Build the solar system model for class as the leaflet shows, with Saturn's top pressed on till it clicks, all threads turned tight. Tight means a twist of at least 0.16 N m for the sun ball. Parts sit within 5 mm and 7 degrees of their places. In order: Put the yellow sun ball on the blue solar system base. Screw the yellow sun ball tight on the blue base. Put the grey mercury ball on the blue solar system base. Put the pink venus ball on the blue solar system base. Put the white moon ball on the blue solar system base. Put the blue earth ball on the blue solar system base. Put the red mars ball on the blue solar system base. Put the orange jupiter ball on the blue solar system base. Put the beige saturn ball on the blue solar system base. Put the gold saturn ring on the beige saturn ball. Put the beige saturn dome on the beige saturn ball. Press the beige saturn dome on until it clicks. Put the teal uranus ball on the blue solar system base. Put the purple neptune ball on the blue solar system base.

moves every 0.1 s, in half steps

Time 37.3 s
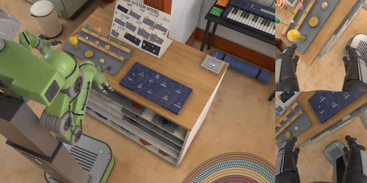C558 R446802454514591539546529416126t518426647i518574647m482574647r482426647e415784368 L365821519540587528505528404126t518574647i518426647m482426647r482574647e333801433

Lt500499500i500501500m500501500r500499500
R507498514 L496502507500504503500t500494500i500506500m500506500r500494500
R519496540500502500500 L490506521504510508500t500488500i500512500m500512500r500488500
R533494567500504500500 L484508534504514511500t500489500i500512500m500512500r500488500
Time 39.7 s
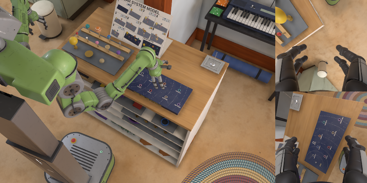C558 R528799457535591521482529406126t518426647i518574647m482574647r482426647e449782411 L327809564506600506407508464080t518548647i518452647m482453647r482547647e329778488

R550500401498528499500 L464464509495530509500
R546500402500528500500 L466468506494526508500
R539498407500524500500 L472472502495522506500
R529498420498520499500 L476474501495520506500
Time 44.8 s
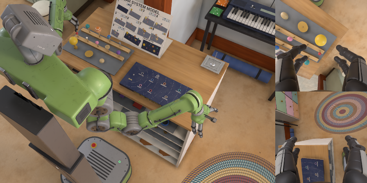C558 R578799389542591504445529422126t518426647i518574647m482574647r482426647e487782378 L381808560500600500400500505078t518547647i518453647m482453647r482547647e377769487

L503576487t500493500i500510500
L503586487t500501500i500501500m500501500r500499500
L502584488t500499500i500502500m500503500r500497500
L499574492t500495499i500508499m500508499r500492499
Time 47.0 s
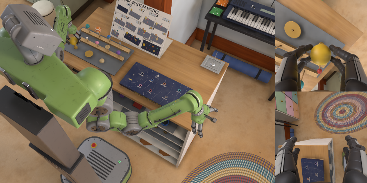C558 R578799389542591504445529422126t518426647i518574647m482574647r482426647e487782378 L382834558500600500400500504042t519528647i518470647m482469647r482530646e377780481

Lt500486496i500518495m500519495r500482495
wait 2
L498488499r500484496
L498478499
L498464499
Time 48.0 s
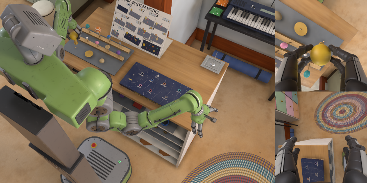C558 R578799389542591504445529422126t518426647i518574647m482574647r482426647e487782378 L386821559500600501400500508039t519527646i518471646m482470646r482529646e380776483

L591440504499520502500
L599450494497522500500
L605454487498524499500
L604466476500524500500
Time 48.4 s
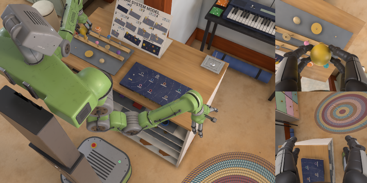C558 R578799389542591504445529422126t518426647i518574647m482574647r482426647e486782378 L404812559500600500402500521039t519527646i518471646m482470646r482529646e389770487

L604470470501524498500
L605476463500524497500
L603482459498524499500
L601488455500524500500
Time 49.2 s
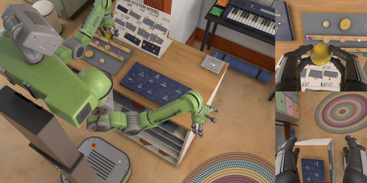C558 R578799389542591504445529422126t518426647i518574647m482574647r482426647e486782378 L450805541500600500416500555039t519527646i518471646m482470646r482529646e410766480

L591506436500524500500
L588510433498524499500
L585514430500524497500
L580518426500522497500
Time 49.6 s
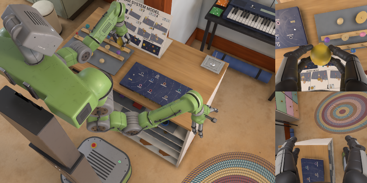C558 R578799388542591504445529422126t518426647i518574647m482574647r482426647e486782378 L470808528500600500427500569039t519527646i518471646m482470646r482529646e419766474

L576522423501522498500
L568528419500522500500
L561534415498522499500
L548538415500522497500
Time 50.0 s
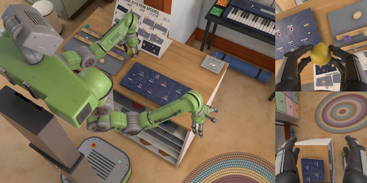C558 R578799388542591504445529422126t518426647i518574647m482574647r482426647e486782378 L485814511499600500439500579039t519527646i518471646m482470646r482529646e425768466

L535540422500518497500
L519538440500514500500
L508532462500508500500
L500520482
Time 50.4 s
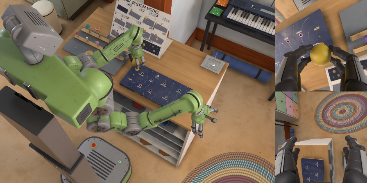C558 R578799388542591505445529422126t518426647i518574647m482574647r482426647e486782378 L491822499499600500448500585039t519527646i518471646m482470646r482529646e426773459

L498510493
L497500497500500497500
hold
hold
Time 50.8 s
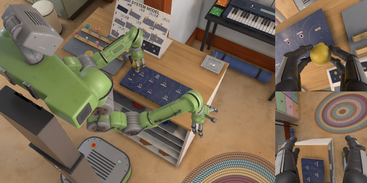C558 R578799389542591505445529422126t518426647i518574647m482574647r482426647e486782378 L491823498500600500448500585039t519527646i518471646m482470646r482529646e426774458

L497498500
L497498500
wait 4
L496498499
hold
Lt499489497i501517495m501518495r501485496
hold
hold
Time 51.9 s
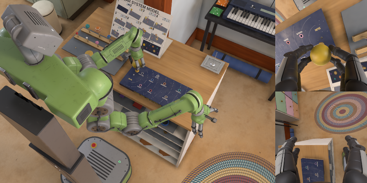C558 R578799388542591505445529422126t518426647i518574647m482574647r482426647e486782378 L491823498501600500448500585039t518527646i518471646m482470646r482529646e425774458

L487500494500492500500
L478504489498482499500
L472508487498478499500
L473508488498478499500
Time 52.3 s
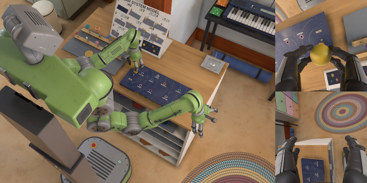C558 R578799388541591505445529422126t518426647i518574647m482574647r482426647e486782378 L489824496501600499441501581039t518527646i518471646m482470646r482529646e422777457

L478508489498478499500
L482508493498478499500
L487508494498478499500
L490506497498480499500
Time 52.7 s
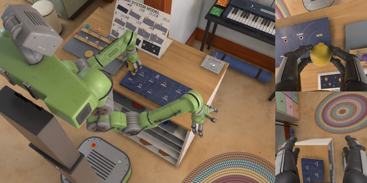C558 R578799388542591505445529422126t518426647i518574647m482574647r482426647e486782378 L484826494502600499428503569039t518527646i518471646m482470646r482529646e419780455

L494502498498486499500
hold
hold
L497498500
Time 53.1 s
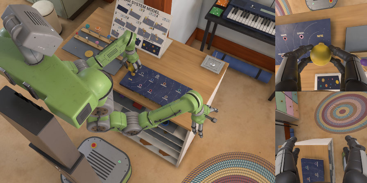C558 R578799388542591505445529422126t518426647i518574647m482574647r482426647e486782378 L484827494503600498424503564039t518527646i518471646m482470646r482529646e418781455

L497502500
L497504500
L497504500
L497502500
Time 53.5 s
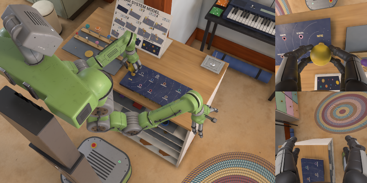C558 R578799388542591505445529422126t518426647i518574647m482574647r482426647e486782378 L484828494503600498424503565039t518527646i518472646m482470646r482529646e418781455

L496504499
hold
L496506499
L498498499
hold
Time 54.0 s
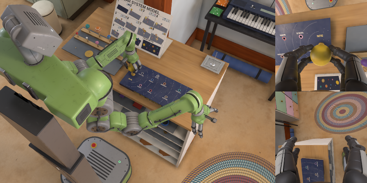C558 R578799388542591505445529422126t518426647i518574647m482574647r482426647e486782378 L484828494503600498424503564039t518527646i518472646m482470646r482529646e418781455

hold
hold
hold
hold
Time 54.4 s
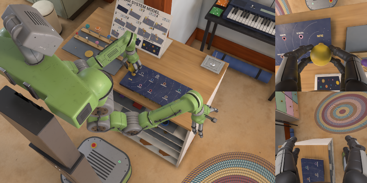C558 R578799389542591505445529422126t518426647i518574647m482574647r482426647e486782378 L484828494503600498424503565039t518527646i518472646m482470646r482529646e418781455

hold
L497502500
L497504500
L497504500
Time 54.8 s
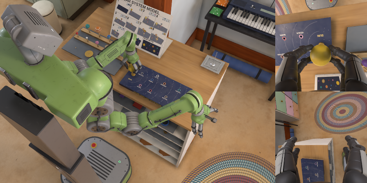C558 R578799388542591505445529422126t518426647i518574647m482574647r482426647e486782378 L484828494503600498424503565039t518526646i518472646m482470646r482528646e419781455

L496504499
hold
hold
L497504500500500500500
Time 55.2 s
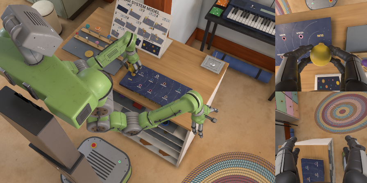C558 R578799388542591505445529422126t518426647i518574647m482574647r482426647e486782378 L484829494503600498424503565039t518526646i518472646m482470646r482528646e419781455

L496500499
L494500498
L494500500
L496498502
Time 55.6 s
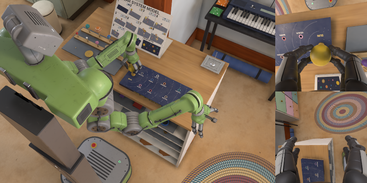C558 R578799388541591505445529422126t518426647i518574647m482574647r482426647e486782378 L484829494502600498424503565039t518526646i518472646m482470646r482528646e418781455

hold
hold
L497496500
hold
L497500500
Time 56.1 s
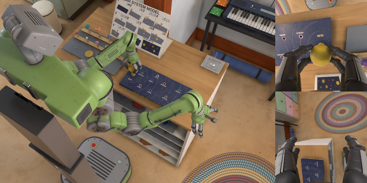C558 R578799388542591505445529422126t518426647i518574647m482574647r482426647e486782378 L484828494502600498424503565039t518526646i518472646m482470646r482528646e419781455

L497502500
L497504500
L498506499
hold
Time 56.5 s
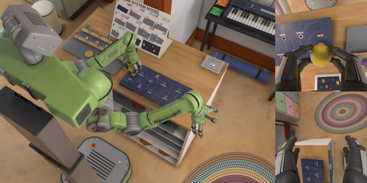C558 R578799388542591505445529422126t518426647i518574647m482574647r482426647e486782378 L485829494503600499424503565038t518526646i518472646m482470646r482528646e419781455

L498504499i501516496m501519494r501485497
L497500497
hold
L495500496
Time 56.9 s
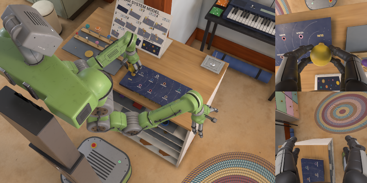C558 R578799389542591505445529422126t518426647i518574647m482574647r482426647e487782378 L485829494502600499424503565039t518527646i518472646m482470646r482529646e419781455

L494498495
hold
L493496499
L493496496
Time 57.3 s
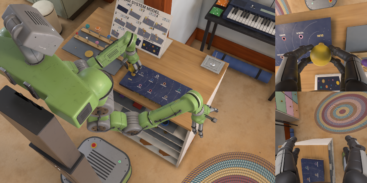C558 R578799389541591504445529422126t518426647i518574647m482574647r482426647e486782378 L484828494502600499424503565039t518527646i518472646m482470646r482529646e418781455

L495498496
L497502497
L497504497
L497508497
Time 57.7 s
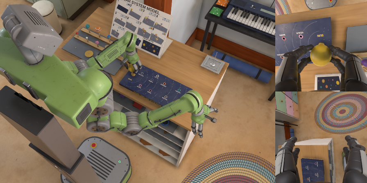C558 R578799388542591505445529422126t518426647i518574647m482574647r482426647e486782378 L484829494503600499424503565038t518527646i518472646m482470646r482529646e419781455

L496508499
L493504499
L494502500
L496502502
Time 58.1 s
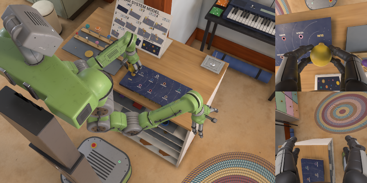C558 R578799388541591505445529422126t518426647i518574647m482574647r482426647e486782378 L485829494502600499424503565038t518527646i518472646m482470646r482529646e418781455

hold
L497502500
hold
L497504500
L496502502
L497500503
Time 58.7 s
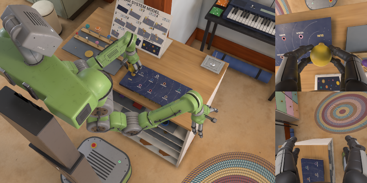C558 R578799388542591505445529422126t518426647i518574647m482574647r482426647e486782378 L485829494503600499424503565038t518527646i518472646m482471646r482529646e419781455

hold
L497502500
hold
L497504500
hold
L499502502
L497500503
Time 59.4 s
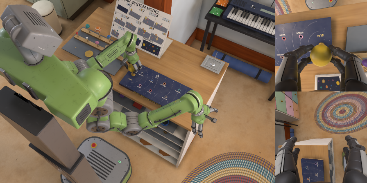C558 R578799388542591505445529422126t518426647i518574647m482574647r482426647e487782378 L485829494503600499424503565038t518527646i518472646m482471646r482529646e419781455

L497500500
L497502500
hold
L496504499
L497504500
L499500502
